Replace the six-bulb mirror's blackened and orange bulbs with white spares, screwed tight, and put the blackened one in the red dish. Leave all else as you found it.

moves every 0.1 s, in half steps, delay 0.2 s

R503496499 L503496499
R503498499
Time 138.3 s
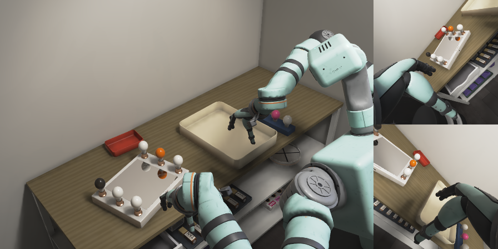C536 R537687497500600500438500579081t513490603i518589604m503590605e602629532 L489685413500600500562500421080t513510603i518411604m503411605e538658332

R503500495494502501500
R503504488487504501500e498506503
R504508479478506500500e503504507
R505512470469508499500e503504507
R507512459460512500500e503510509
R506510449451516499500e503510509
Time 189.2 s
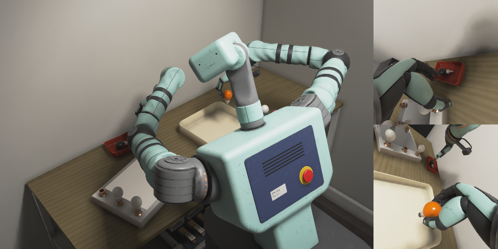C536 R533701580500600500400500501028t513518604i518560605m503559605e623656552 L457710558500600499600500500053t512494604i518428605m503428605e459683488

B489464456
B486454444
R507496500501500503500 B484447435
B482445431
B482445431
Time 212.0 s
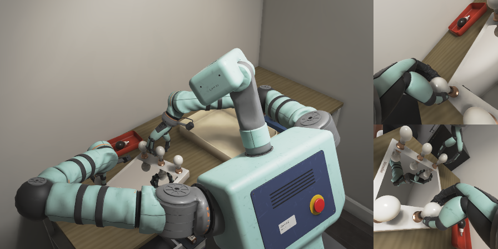C536 R468722521501600501404501473029t513519604i518560606m504560605e562678534 L420723484500600498556498417028t513481604i518440606m503440605e414652399

R506498502499584502500 L503498499501584498500
R506498502502584501500 L500498500502582501500
R504500500503584499500 L502498501502582501500e495542516
R504500500500590500500 L502498501501590498500
R506500499500602500500 L503498499499602497500
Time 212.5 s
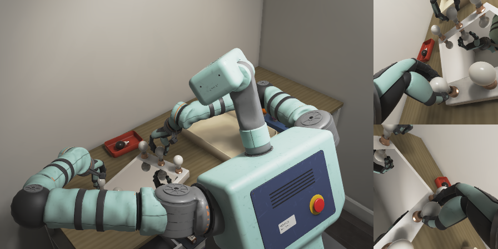C536 R468722521500600500415500552029t515519604i518561606m504560605e560674534 L420723484499600499477498403028t514482604i519440606m503440605e414651393

R506500499501608498500t497510498 L504498500501608498500
R506498499501610498500t497509498e414472452 L504498500501610498500i499508498m500503499
R506498499501590498500t498505499i499495499m500498499 L504498500501590498500t500494499i499504499m500501499
R506498499502558501500t500501500i500501500m500501500 L504496500501558498500t500501500i501500500m500499500
R506496499502522501500t501500500i500502500m500502500 L504496500500522500500i500499500
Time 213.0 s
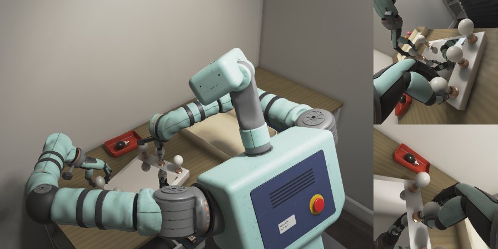C536 R468722521500600500493500600029t516518604i518560605m504559605e542669526 L420723484500600500408500462028t514482604i518440606m503440605e414663406

R506498499501492498500t500499500i500502500m500502500 L504494500499492502500t500501500i500499500m500498500
R506498499500454500500t500499500i500503500m500503500 L503494499499454502500t500502500i500498500m500497500
R504498500500416500500t499497500i500504500m500504500 L503494499500416500500t500503500i500496500m500496500e491478440
R503496499500396500500t498494500i500506500m500506500 L503494499500396500500t500506500i500493500m500493500
R504496498500390500500t497495500m500505500 L501494498502390501500t499505500m500495500
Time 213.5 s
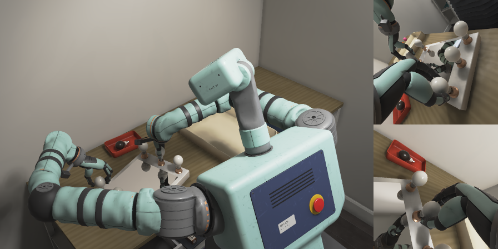C536 R468723521500600500476500597035t517516604i518564605m504563605e544670527 L420723484499600499416499446035t514485604i519437606m503437605e413663405

R503498499499396502500 L501498498502396501500t499503500i499497500
R502498501499406502500t498499500 L503496499503406499500
R502498501499412502500 L504496498503414499500
R503496499499414502500 L504496498501416498500
R503496499499414502500t499500500 L503496499500416500500
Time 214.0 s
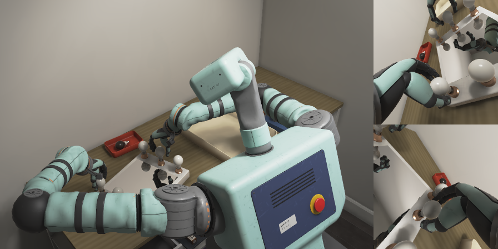C536 R468723521501600500411501546045t514511604i518568605m504568605e559676533 L420722484499600499485499401045t513490604i518432606m503432605e414654393

R503496499499410502500 L502496501502410501500e498506532
R500496500499400502500 L502496501502400501500
R500496500500392500500 L501496503502392501500
R500496500499390502500 L499494502501388503500
R502496497499388502500 L501496498499388502500e513500601
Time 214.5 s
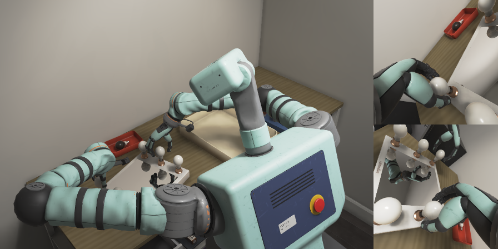C536 R468723521501600501413501452045t513511604i518568605m504568605e560679533 L420722484501600500573499432045t513490604i518432606m503432605e413654400

R502496497499388502500 L503496499499388502500
R502494497500406500500t500505500i500495500m500495500 L503496499499404502500t500494500i500505500m500505500
R503496495500438500500t500511500i500489500m500490500 L503496499497436501500t500488500i500510500m500511500
R505496496503472499500t500512500i500488500m500488500 L503494499497472501500t500487500i500512500m500512500e513488535
R506496499503504499500t500511500i500488500m500489500 L504496498499504502500t500489500i500512500m500512500
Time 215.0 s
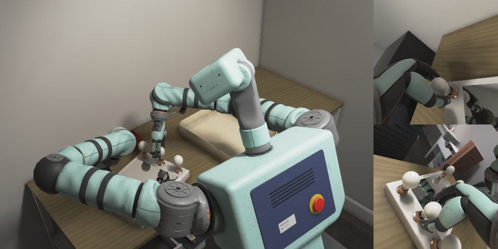C536 R468722521500600499478499402040t513513605i518566605m504565605e541678524 L420722484500600501600500510040t513487605i518434606m503434605e417652419

R504496500503538499500t500501499i499499499m500500499 L504496498499538502500t500498499i500502499m500499499
R504498500501576498500t501506498i499497498m500499498 L503498499498576499500t500493498i500505498m501500498
R504498500500602500500t501511497i499494498m500498498e592514550 L503498499498602499500t500488496i500507497m501502497
R504498500502612501500m500496499 L504496498500610500500
R504496500502612501500t501511498i499491498m500494499 L502496497502612501500t500487497i499509498m500505499e489500410
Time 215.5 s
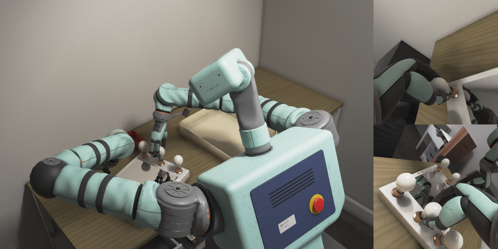C536 R468723521501600500448501414030t513518604i518561605m503561605e546679527 L420723484501600499597499478030t513482605i518440606m503440605e416652416

R504496500499612502500t501510498 L501496498502614501500
R504496500498606503500 L501496498500608500500i499510498
R504496500500596504500t500509498i500490498 L501496498501596498500
R504496500501590503500t499509498 L501496498501590498500
R504496500501586503500 L500494500502586501500
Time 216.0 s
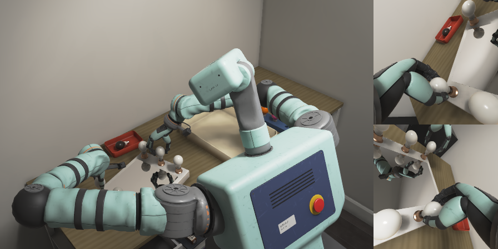C536 R468723521501600500400501498028t514520604i518561605m503561605e563674536 L420723484500600498532498405028t513481604i518440605m503440605e414652395

R504496500501586503500 L499494502502584501500
R504496500500590500500 L499494502502588501500
R504496500500600500500 L500494500501598498500
R504496500502608501500 L502494501501608498500
R504496500502610501500t496509498 L502494501501612498500
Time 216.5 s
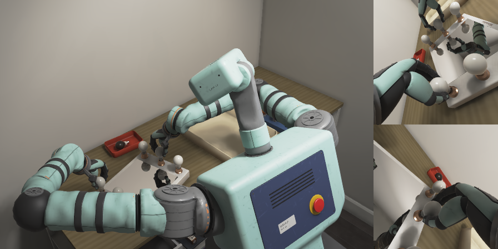C536 R468723521500600499439501580028t515520604i519561605m503561605e552671532 L420723484499600498444498417028t514481604i518440605m503440605e413657397

R504496500503600499500t497506499i499494499m500497499 L503494502501602498500t499492499i500506499m500503500
R504496500503570499500t500502500i500499500m500499500 L503494502503572499500t500498500i500501500m500501500
R507494500502540501500t501500500i500502500m500502500 L503494502502540501500t500501500i500499500m500499500
R507494500502518501500t501500500i500503500m500503500 L503494502500516500500i500498500m500498500
Rt499499500i500503500m500503500 Lt499501500i500498500m500497500
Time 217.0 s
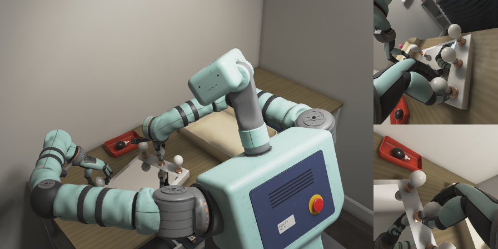C536 R468723521500600500507500600030t515518605i519561605m503560605e537666523 L420723484500600500403500476030t515483605i518439606m503440606e414665411

R503496499t499499500i500503500m500503500 L503496499t499502500i500497500m500497500
Rt498495500i500506500m500506500 Lt498506500i500494500m500494500
Rt497494499i499504500 Lt498506500
Lt498504500m500496500
Rt498498500 Lt499501500
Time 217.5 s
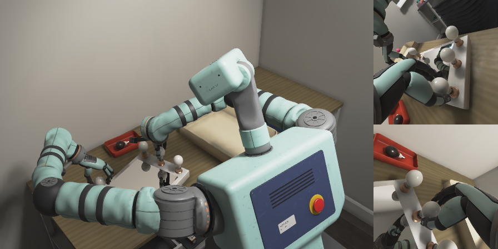C536 R468723521500600500512500599042t514513605i519567605m503567605e535664521 L420723484500600500402500480042t514488605i518433606m503434606e415665413

R501496498500496500500 L501496498500498500500
R501496498500486500500 L502496497502486501500
R501498498500466500500 L502496497502466501500
R501498498499432502500 L501496498500432500500
R501498498499404502500e572536544 L501496498500402500500e492474431
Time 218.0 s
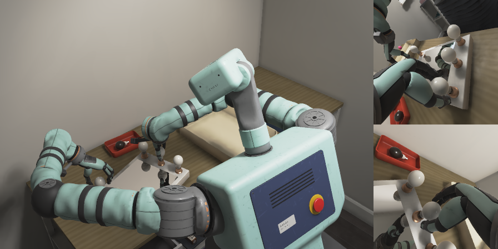C536 R468723521500600500503500600045t513510605i518568605m503568605e536665522 L420723484500600500404500472045t513490605i518432606m503432606e414665412

R503496499500392500500 L502494497500392500500
R504496498500392500500 L502496497502392501500
R503498499499402502500 L501498498502402501500
R502498501499410502500 L503496499503412499500
R502496501499414502500 L504496500501416498500
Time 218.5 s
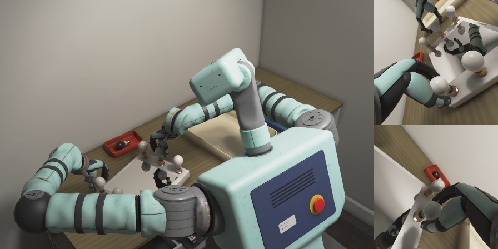C536 R468723521501600500424501565045t513511605i518568605m503568605e554672532 L419723484499600499463499407045t513490605i518432606m503432606e413657395

R503496499499414502500 L504496500500416500500
R503496499499414502500 L503496499500414500500
R503498499498406499500 L502494501502404501500e498506539
R502496501498396499500 L500496500502394501500
R500496500499390502500 L499494502501388503500
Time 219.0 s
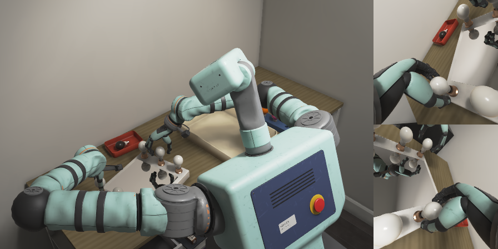C536 R468723521501600501401501488045t513511605i518568605m503568605e563675535 L420723483501600499542499409045t513490605i518432606m503432606e414653393

R501498498499388502500 L502498501499388502500e508508598
R501496498499388502500 L502496501499388502500
R502496497499394502500t500503500i500497500m500497500 L501496498499394502500t500497500i500503500m500503500
R503492495502424501500t500509500i500491500m500491500 L503494499499424502500t500491500i500508500m500509500
R503494495503458499500t500512500i500488500m500488500 L504494498499458502500t500488500i500512500m500513500e516490546
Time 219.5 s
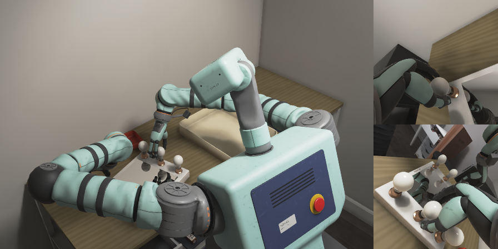C536 R468723521500600499459499409045t513511605i518568605m503568605e548678528 L419723484501600501599499490045t513490605i518432606m503432606e415654413

R505496496503492499500t500512500i500488500m500488500 L504494498499492502500t500488500i500513500m500513500
R504496498501522498500t500501499i500498499m500500499e518518509 L503496499497522501500t500498499i499501499m500499499
R503496499501562498500t501506498i499496498m500501499 L503498499498562499500t501494498i499502498m501498498
R504498500501594498500t502512497i499494498m500500499 L503498499500594500500t501489497i499505497m501499498
R504496500502608501500t502513497i499492498m500498499 L501496498500608500500i500507498m500502499e483510413
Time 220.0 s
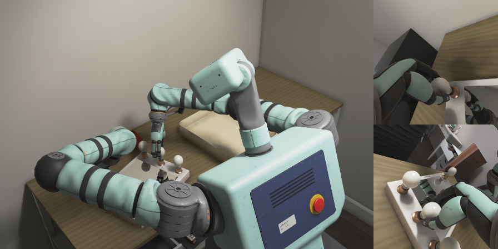C536 R467723521501600500463500407031t512517605i518560605m503560605e543679525 L420723484500600500600500494031t513484605i518440605m503441605e416653417

R503496499501612503500i500491498m500496499 L501496498500610500500t500488498i500509499m500504500
R504496498501612503500i500490498 L501494498502612501500
R504496498499610502500 L502496497500612500500i500509498m500504499
R502496497498600503500 L502496497500602500500
R502494497500590504500 L501496498501590498500t500490498i500510498
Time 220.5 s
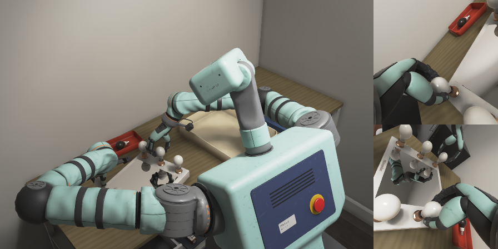C536 R468723521501600501404502473028t512519604i518560605m503559605e561679534 L420723484500600499556499417029t513482604i518439606m503441605e413654398

R502494497501586503500 L501496498501584498500
R502496497500584500500 L500494500503582499500
R502494497500582500500 L500496500503582499500
R502494497502590501500t504512498 L501496498500590500500
R501496498502602501500 L503496499500604500500
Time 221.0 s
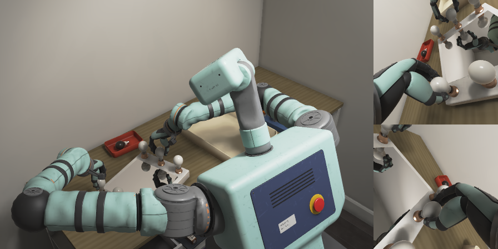C536 R468723521500600499416501554028t512519604i518560605m503559605e560676534 L419723484499600499476499403029t513481604i518439606m503440605e414653392

R501496498503610499500 L503494499501610498500
R502494497501610498500t502511498i499491498e411460450 L503494499499610497500t500491498i499509498
R502494497502586501500t501505499i499496499m500499499 L503496499498586499500t500496499i500504499m500502499
R501494498503554499500t500499500i500501500m500501500 L504494498500552500500t501500500i500499500m500499500
R501492498503518499500m500501500 L502494497500516500500t500501500
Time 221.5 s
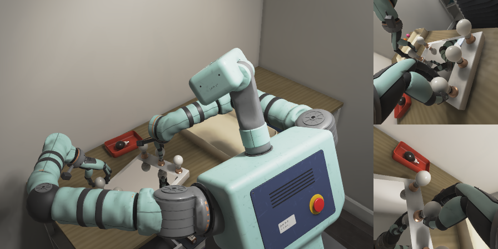C536 R468723521500600499494501600028t512518604i518560605m503559605e541670525 L419723484500600500407500464029t513482604i518439606m503440605e414664407

R502494497502488501500t501498500i501502500m500502500 L501496498499486502500t501501500i500498500m500498500
R504496498500450500500t501498500i500502500m500502500 L504496498499450502500t500502500i500498500m500498500
R503496499500414500500t500496500i500504500m500504500 L504496498499414502500t500504500i500496500m500496500
R503496499500396500500t500495500i500505500m500507500 L501496498502394501500t500506500i500494500m500494500e493466429
R503496499500392500500i500504500 L501496498502390501500i500496500
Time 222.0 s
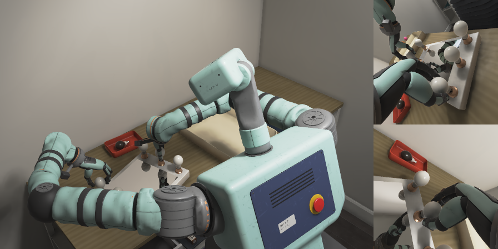C536 R467723521500600500473500596035t512515604i518564605m503562605e543671526 L419723484499600499416499445035t513484604i518436606m503437605e413663404

R503496499499396502500e572518532 L501496498502396501500
R503498499499406502500i499501500 L503496499503406499500
R502498501499414502500 L504496500503414499500
R502496501499416502500 L506496499501416498500i499500500
R503498499499414502500 L504494500503416499500
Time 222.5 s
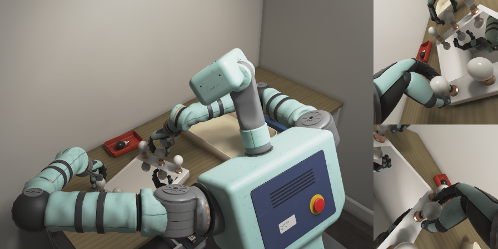C536 R468723521501600501410500544044t512511604i518568605m503568605e559675534 L419723484499600499486499401044t513489604i518432606m503432605e414654393

R503496499498410499500 L502494501502408501500
R503496499498400499500 L500496500502398501500
R502496501499392502500 L499496502502390501500
R502498501499390502500 L501496503502388501500e505508591
R501496498500388500500 L502496501499388502500
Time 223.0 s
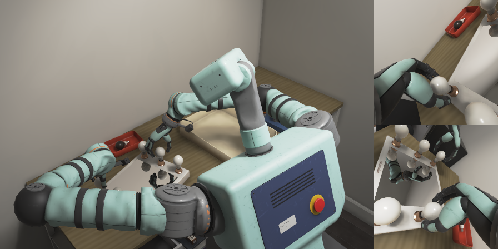C536 R468723521501600500409501459044t512511604i518568605m503568605e562677534 L420723484501600500567500426045t513490604i517432606m503432605e413654397

R500494496500388500500 L501494498497388501500
R503496495500408500500t500506500i500494500m501495500 L504494498499408502500t500494500i500505500m500506500
R503496495502440501500t500511500i500489500m501489500 L504496498499440502500t500488500i500511500m500511500e520486561
R505494496502468501500t500512500i500488500m500488500 L503496499497468501500t500488500i500512500m500512500
Rt500508500i500489500m500488500 L503494499t500492500i500512500m500511500
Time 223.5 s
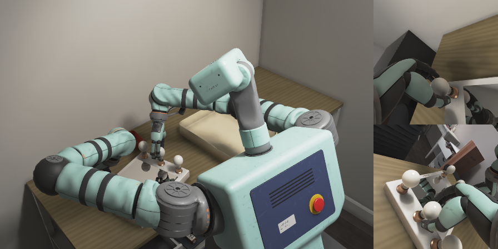C536 R467723521499600499483499402035t512516604i518563606m504564605e538677521 L419723484500600501599500514035t513485605i517436606m503437605e418652422

R504496498t501503499i500498499m500502500 Lt501498499i500501499m501498500
Rt502508498i500496498m500503499 Lt502493498i500504498m501498499
Lt502488497i500506497m501499498
Rm500500499 Lm500501499
R504494498500502500500t501510498i500492498m500497499 L501494498502502501500t501487497i500509498m500504499
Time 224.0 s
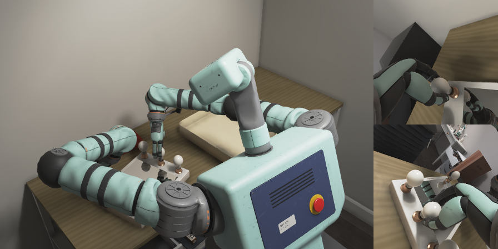C536 R467723521500600500488500401030t512518604i518560605m503561605e536676520 L420723484500600500598500519030t512483604i518440605m504440605e418651423

R504494498500512500500 L501494498502512501500
R504496498500528500500m500497500 L503496499500528500500
R504496498500562500500t501510498 L503496499500562500500
R504496498500594500500i499492499 L503496499500594500500
R504496498500608500500t502512498i499491499e591506547 L503496499500608500500e483510413
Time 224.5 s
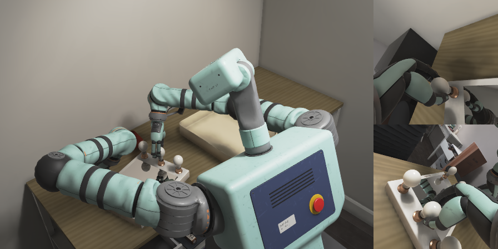C536 R467723521500600500463500407029t512518604i518560605m503559605e544678525 L420723484500600500600500494028t512482604i518441605m504442605e416653417

R503496499500610500500t502513497i499491498 L504496498500610500500
R503496499501612503500m500498499 L504496498500612500500
R504496498501610503500 L502496497500610500500
R502496497498598503500 L502496497501602498500
R501496498499588502500 L502496497501592498500
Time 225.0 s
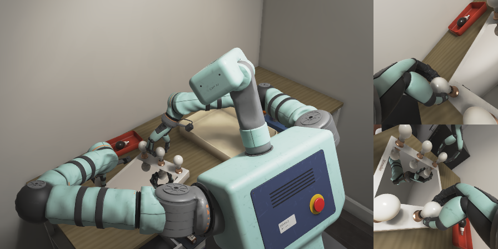C536 R468723521501600501401501484028t512518604i518560605m503559605e563674535 L420723484499600499547499412028t512481604i518440605m504441605e414653395

R501494498500586500500 L501496498501586498500
R501494498500584500500 L501496498501582498500
R501496498502584501500 L503496499501580498500t502489498i499511498m500505499
R501496498500592500500 L503496499500590500500
R501494498501602498500t504513497 L503496499501602498500
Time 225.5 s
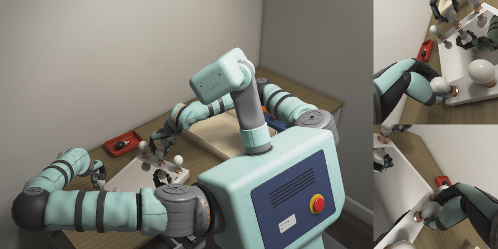C536 R468723521500600499415500553028t511518604i518559605m503559605e559671534 L419723484499600499475499403028t513481604i518439605m504440605e414653393

R501496498501610498500 L503496499499610497500
R501494498501610498500t504511498 L504496498498610499500t501490498i499510498
R501494498501586498500t501505500i500496500m500499500 L504496498500586500500t500495499i500504499m500502499
R501494498504552498500t499500500i500501500m500501500 L504496498500552500500t501500500i500499500m500499500
R502494497501518498500t500499500 L502496497499516502500t500501500
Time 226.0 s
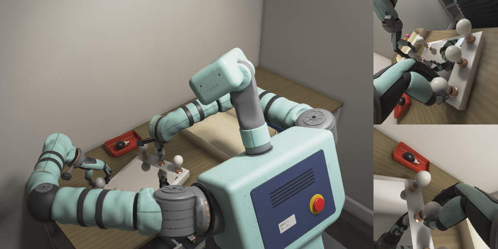C536 R468724521499600499495501600028t511518604i517559605m503559605e541667525 L420723484500600500407500464028t513482604i517440606m503441605e414664407

R501494498501488498500t501499500i500502500m500502500 L501496498499486502500t500501500i500498500m500498500
R503496499501450498500t501498500i500502500m500502500 L504496498499450502500t500502500i500498500m500497500
R504496498498414499500t501496500i500504500m500504500e561530542 L504496498499414502500t500504500i500496500m500496500e491478437
R504496498498396499500t501494500i500506500m500507500 L501496498502394501500t500507500i500494500m500494500
R504496500500390500500 L501496498502388501500t500505500
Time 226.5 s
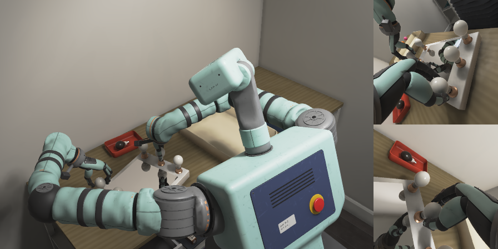C536 R467723521500600500474500596035t511515604i518563606m503563605e543668527 L420723484499600499416499445035t513485604i518436606m503437605e413663404

R503498502502396501500t501497500 L501496498502396501500i500498500
R502498501501408503500t501499500e557512522 L503494499503408499500
R503498499499414502500 L506496499503414499500
R503496499498414499500 L506496499501416498500
R502496501498416499500 L504494500501416498500
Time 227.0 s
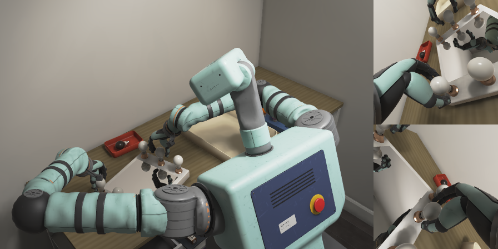C536 R467723521500600501410500544045t512511604i518568606m503568605e558673534 L419723484499600499486499401044t513489604i518432606m503433605e414654393

R502498501497410501500 L502496501502408501500e498504532
R502498501498400499500 L500496500502398501500
R502496501500392500500 L501494503502392501500
R501496498499390502500 L502496501501388503500
R502496497499388502500 L503496499499388502500e513504601
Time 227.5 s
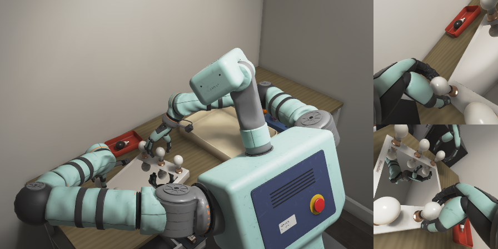C536 R468723521501600501409501459045t512511604i518568606m503568605e562675535 L420723484501600500567499426044t513489604i518432606m503432605e414653397

R502496497500388500500 L501496498499390502500
R502494497500408500500t500506500i500495500m500495500 L501494498499408502500t500494500i500505500m500506500
R503494495502440501500t500512500i500489500m500489500 L503496499499440502500t500488500i500511500m500511500e520486561
Rt500512500i500488500m500488500e464500472 Lt500488500i500513499m500512500
R504496498503506499500i500488499m500488500 L504494498497506501500t500495500
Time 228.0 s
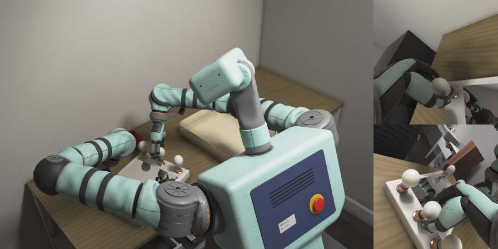C536 R467723521499600499482499402036t512515605i518563606m503564605e538676521 L419723484500600501599500514035t513485605i518437606m503438605e418652422

R504498498501542498500t501502499i500497499m501502500 L504496498498540499500t501497499i500501499m501498499
R504498500501580498500t501508498i500496498m501503499 L503498499500578500500t501492498i500504499m501499499
R504498500500604500500t502514497i499493498m501502499 L503496499500604500500t500488497i499507498m501500498e479514418
R506498499500612500500m500498499 L504496498500612500500t500489498m500502499
R504496498499612502500t502513497i499490498m500496499 L502496497500612500500t500488498i500510498m500505499
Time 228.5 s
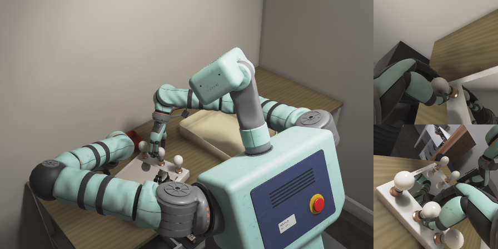C536 R467723521501600501438501422030t512517604i518560605m504560605e551680529 L420723484500600500594500466029t513482604i518440605m504440605e415653410

R502496497501610503500 L501494498500612500500i500510498
R502496497501604503500 L501496498501606498500
R502496497498592503500t503513498 L502496497503594499500
R502496497499584502500 L502496497503586499500
R502496497502582501500 L501496498500582500500
